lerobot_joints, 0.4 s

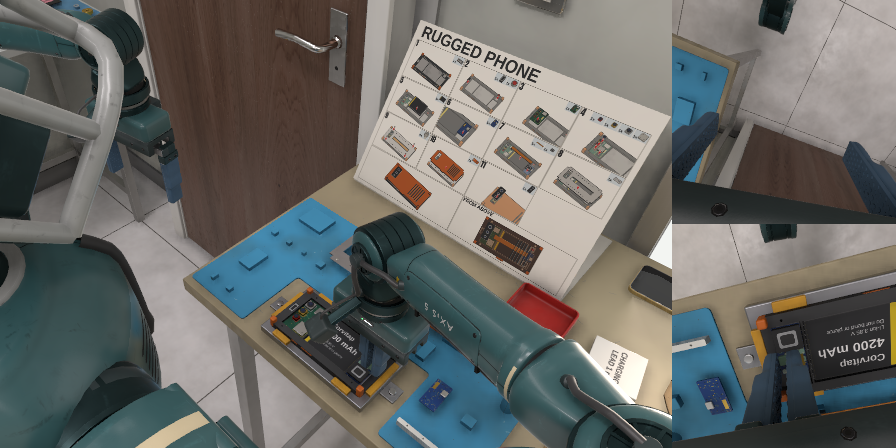R joints 110 48 -109 125 -81 80 -107, 360 -170 876, 0 0 -100, -1 100 0, 7. L joints 131 63 -107 132 117 -94 77, 305 231 982, 0 1 -100, -18 98 1, 110. Torso joints 291. Base. Camera 15 -400 1495, 55 49 -68, 68 -73 3
{"right_j1.pos": 110.3, "right_j2.pos": 48.3, "right_j3.pos": -109.0, "right_j4.pos": 125.3, "right_j5.pos": -81.1, "right_j6.pos": 79.6, "right_j7.pos": -106.6, "right_grip.pos": 6, "left_j1.pos": 131.1, "left_j2.pos": 63.4, "left_j3.pos": -106.8, "left_j4.pos": 132.3, "left_j5.pos": 116.5, "left_j6.pos": -93.8, "left_j7.pos": 77.4, "left_grip.pos": 100, "t1.pos": 290.6, "forward.pos": 0.0, "left.pos": 0.0, "turn_left.pos": 0.0}

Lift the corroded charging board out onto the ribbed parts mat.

{"right_j1.pos": 111.8, "right_j2.pos": 50.7, "right_j3.pos": -107.9, "right_j4.pos": 125.2, "right_j5.pos": -79.3, "right_j6.pos": 81.8, "right_j7.pos": -109.0, "right_grip.pos": 4, "left_j1.pos": 131.1, "left_j2.pos": 63.4, "left_j3.pos": -106.8, "left_j4.pos": 132.3, "left_j5.pos": 116.5, "left_j6.pos": -93.8, "left_j7.pos": 77.4, "left_grip.pos": 100, "t1.pos": 290.6, "forward.pos": -0.1, "left.pos": 0.1, "turn_left.pos": 0.0}
